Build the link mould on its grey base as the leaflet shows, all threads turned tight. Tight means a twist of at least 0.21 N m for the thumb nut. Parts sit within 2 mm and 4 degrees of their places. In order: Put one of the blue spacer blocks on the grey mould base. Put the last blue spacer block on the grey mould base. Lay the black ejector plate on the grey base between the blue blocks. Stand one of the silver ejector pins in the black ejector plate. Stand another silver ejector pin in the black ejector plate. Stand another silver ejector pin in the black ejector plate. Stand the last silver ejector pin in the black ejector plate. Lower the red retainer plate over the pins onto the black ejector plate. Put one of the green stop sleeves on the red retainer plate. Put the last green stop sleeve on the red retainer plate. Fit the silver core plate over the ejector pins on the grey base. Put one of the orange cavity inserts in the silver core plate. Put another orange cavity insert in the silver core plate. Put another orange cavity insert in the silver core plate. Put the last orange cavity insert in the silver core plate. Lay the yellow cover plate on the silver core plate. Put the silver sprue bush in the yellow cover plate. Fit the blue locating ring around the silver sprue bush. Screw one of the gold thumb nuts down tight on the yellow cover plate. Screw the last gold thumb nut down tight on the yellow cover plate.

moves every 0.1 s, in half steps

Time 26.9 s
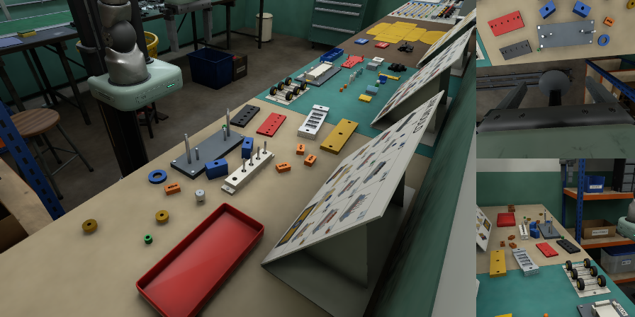C539 R470557441500600500438500421110e410480507

hold
R503506497500498500500
R511516493500496500500
R525534484500492500500
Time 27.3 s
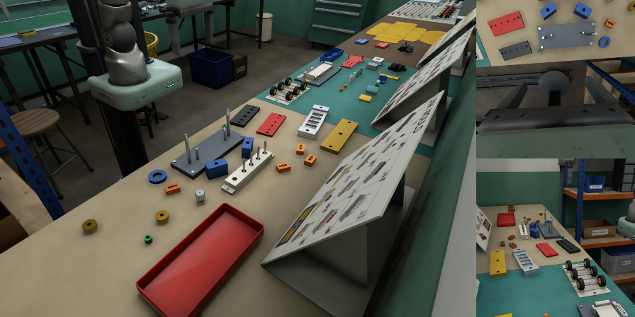C539 R472560440500600500440500420110e412480506

R539552474500488500464
R548568467500484500500
R554576464500482500500
R557580461498482499500
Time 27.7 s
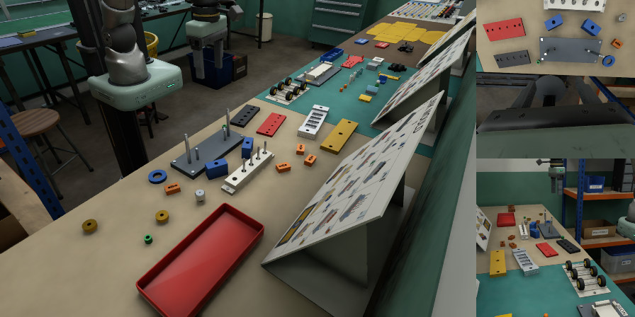C539 R483575433500600500450500413074e424485498

R559582462498482499500
R559582462500480500500
R557582461501480498500
R557582461499482497500
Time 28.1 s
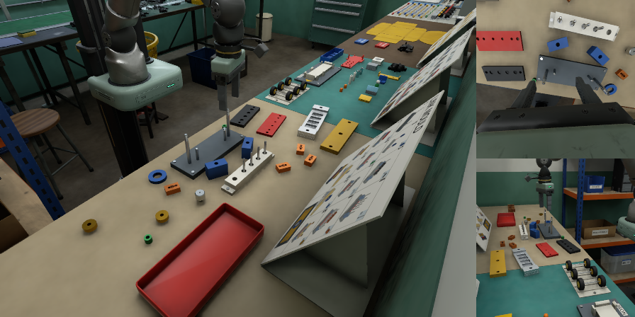C539 R495593424500600500464500407074e438496487

R557582461498484499500
R553582466498484499500
R542578473498484499500
R526562482499486497500
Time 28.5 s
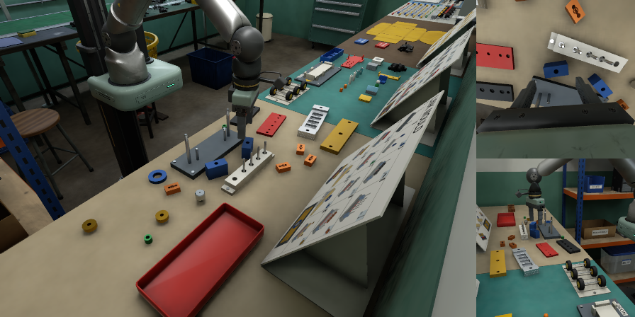C539 R506610418500600500475500403074e449509477

R514544490501488498500
R503524497
R503508499498498499500
hold
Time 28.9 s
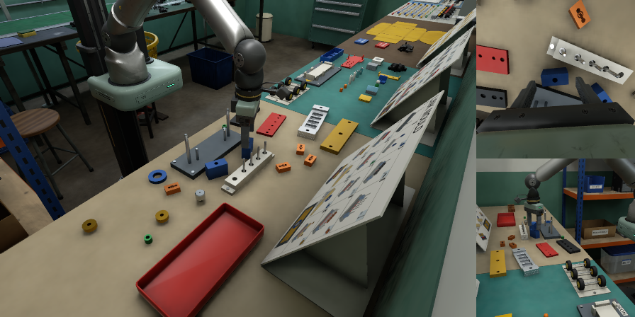C539 R507615417500600499479500402074e452513474

hold
R499502502
R499512502
R501526503
R502534501
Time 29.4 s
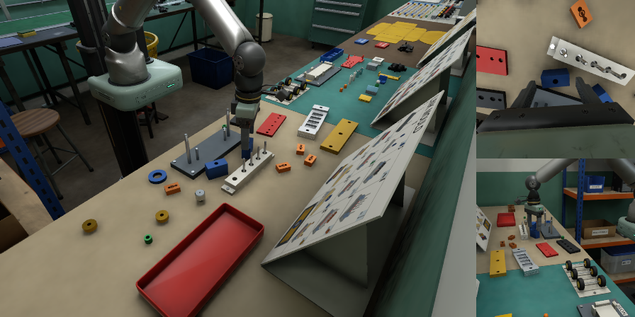C539 R507618417500600499479499402074e452514474

R500534500
R500524500
R500512500
R500502500500498500500
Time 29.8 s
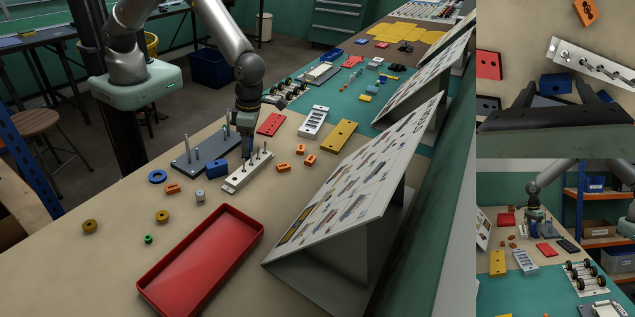C539 R507623417500600499479500402074e454517473

R500500500500498500460
R500500500500500500460
R500500500500500500460
R500500500500500500490
R500498500500500500490
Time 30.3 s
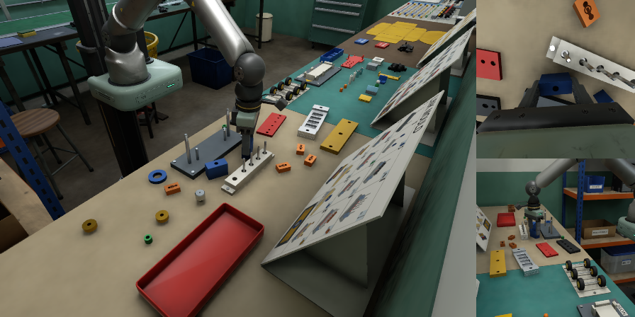C539 R507623417500600499480500402056e453517473

R500490500500498500490
R500476500500492500500
R500450500500478500500
R500428500500464500500
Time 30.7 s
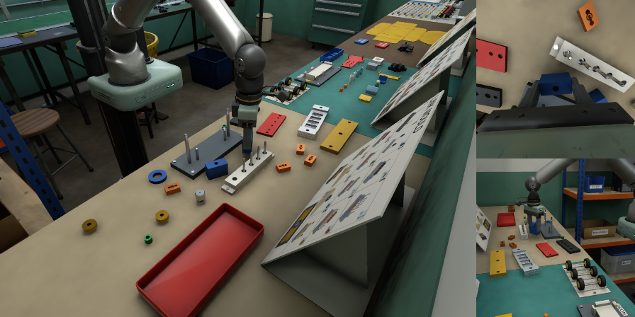C539 R507616417500600500492500400056e452514473

R497412501500452500500
R496406505500444500500
R487412517500440500500
R474424531500438500500
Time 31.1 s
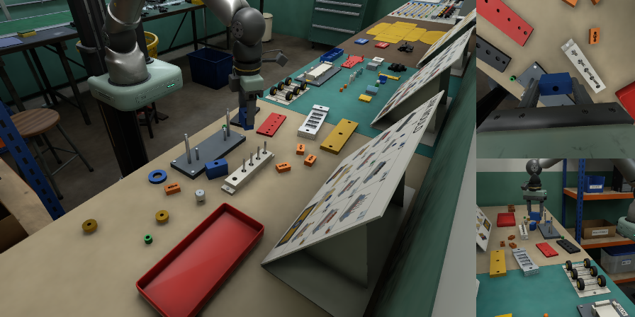C539 R505597420500600500535499406056e444506475

R458442551500438500500e450444537
R449458562500440500500e447442545
R454476562500446500500
R461490549500456500500
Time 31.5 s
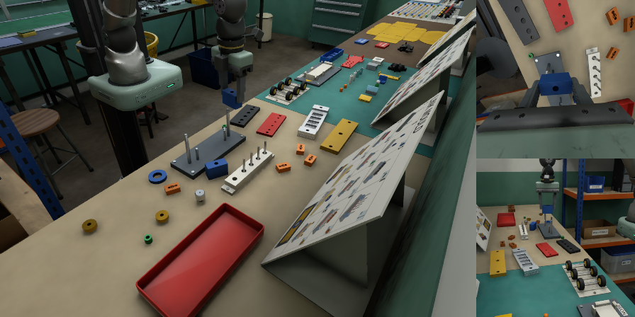C539 R495590432501600499571499429056e432494484

R476506530502470501500
R491512512502484501500
R499510502
R500502500500498500500
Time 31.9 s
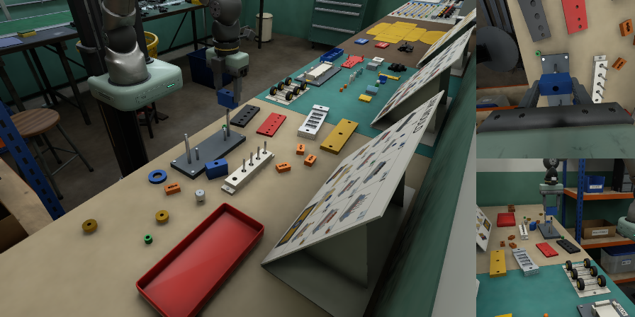C539 R493592435500600500578500438056e430492485

hold
hold
R500500500
R500504500
R500506500
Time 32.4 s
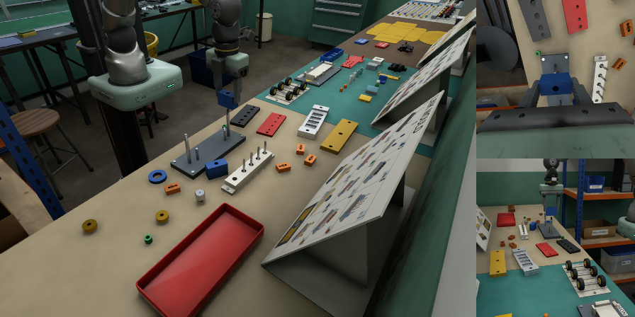C539 R493593435501600500578500438056e430492485

R498506499500498500500
R498506499
R500506500497500501500
R499510502
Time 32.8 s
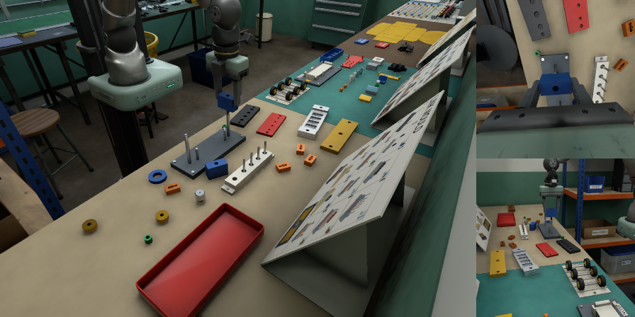C539 R493595434500600499579499438056e430492484

R499514502500500500500
R500516500
R500516500
R500514500
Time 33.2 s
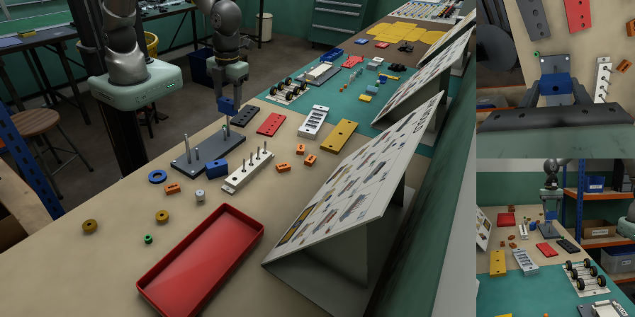C539 R493599435500600500579500438056e432494483

R500516500
R500520500
R500528500
R500538500
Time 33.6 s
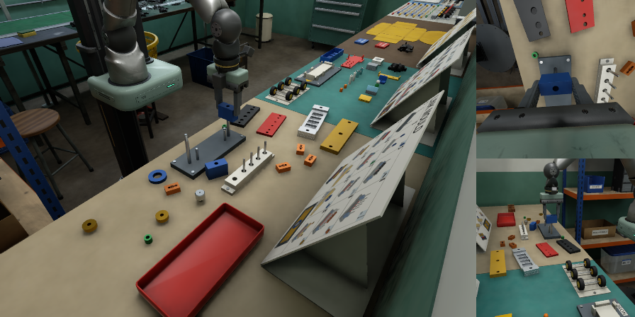C539 R493604435500600499579499438056e433495482

R500546500
R500550500
R500546500
R500534500
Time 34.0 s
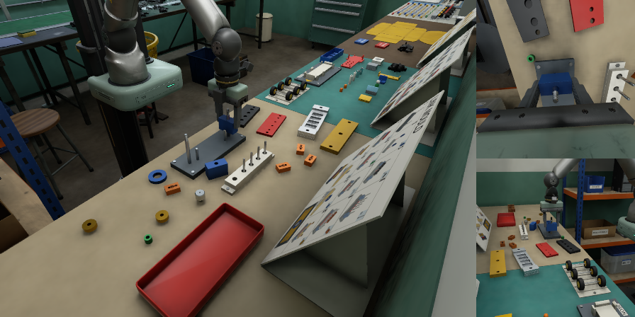C539 R493615435500600499579499438056e437499478

R499522502
R499514502
R500510500
R500504500
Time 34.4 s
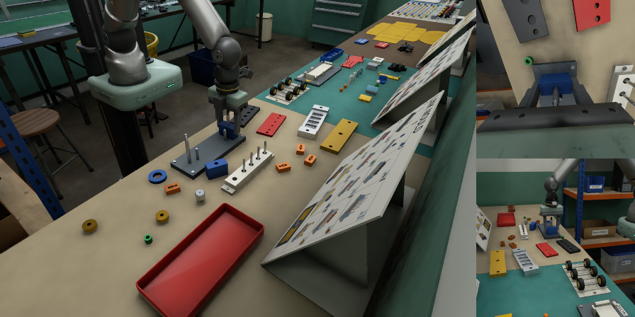C539 R493619435500600500579500438056e439501477

hold
hold
R500502500500500500510
hold
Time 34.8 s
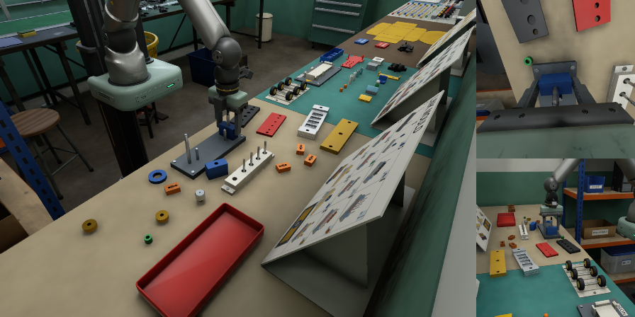C539 R493619435500600500579500438066e439501477

hold
hold
R500494500
R500482500500504500500
R500464500500516500500
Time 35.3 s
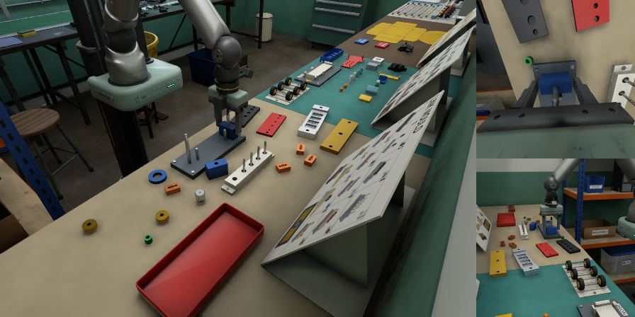C539 R493618435500600500578499438066e438500477

R500446500500536500500
R500430500500552500500
R499420497500562500500
R500426494500566500500
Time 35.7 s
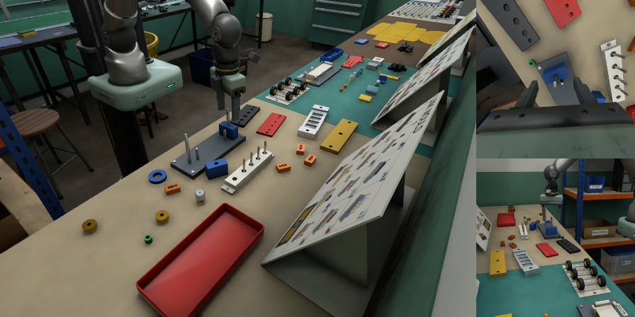C539 R493603434501600499551499414066e435495484

R497442484500568500500
R496464471500568500508
R492488459502568501500
R490512445502568501500
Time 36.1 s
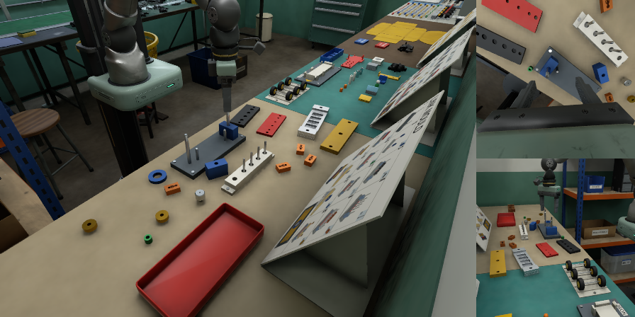C539 R492594429500600500501500400074e435494486

R488532434500566500500
R486542429499566502500
R486544427500568500500
R486546427498568499500e535546464
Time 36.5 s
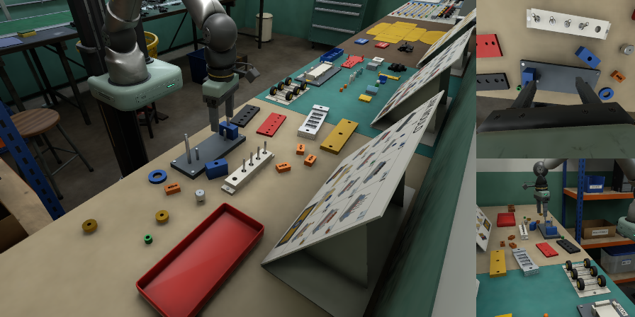C539 R489602413499600500451500413074e441502478

R486546427498566499500
R489544430500562500500
R487538436500558500500
R489530449498546499500
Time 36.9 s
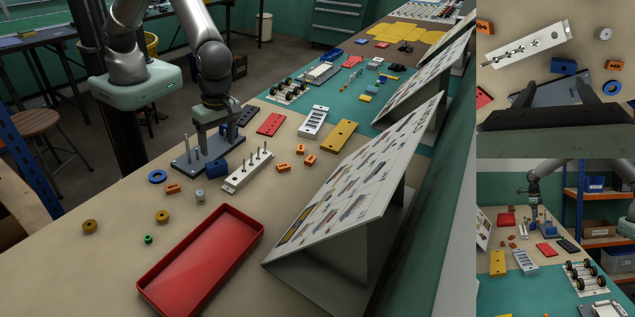C539 R486612398499600500416499445074e448513469

R495520468498530499500
R496510482500516500500
R498504493500506500500
hold
